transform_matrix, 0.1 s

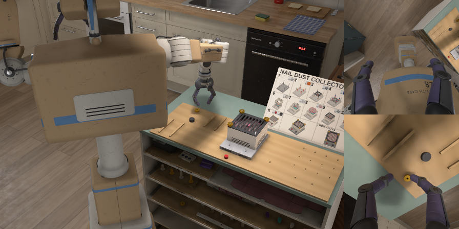R 387 -499 84, -1 1 -100, -2 100 1, 37, tips 0 -27 146, 0 27 147. L 276 72 559, 0 0 -100, 0 -100 0, 126, tips 0 75 146, 0 -74 147. Base. Camera -1206 6 1148, 81 -17 -56, -22 -97 -2
right matrix: -1.000 -0.022 -0.013 0.387 -0.022 1.000 0.014 -0.499 0.012 0.014 -1.000 0.084; gripper: 0.037; thumb: 0.000 -0.027 0.146; index: 0.000 0.027 0.147
left matrix: 1.000 0.000 -0.002 0.276 0.000 -1.000 0.003 0.072 -0.002 -0.003 -1.000 0.559; gripper: 0.126; thumb: 0.000 0.075 0.146; index: 0.000 -0.074 0.147
base: 0.000 0.000 0.000

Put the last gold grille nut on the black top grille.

right matrix: -0.957 -0.288 -0.009 0.411 -0.288 0.958 0.002 -0.480 0.008 0.004 -1.000 0.071; index: 0.000 0.027 0.146
left matrix: 1.000 0.000 -0.003 0.276 0.000 -1.000 0.002 0.072 -0.003 -0.002 -1.000 0.559
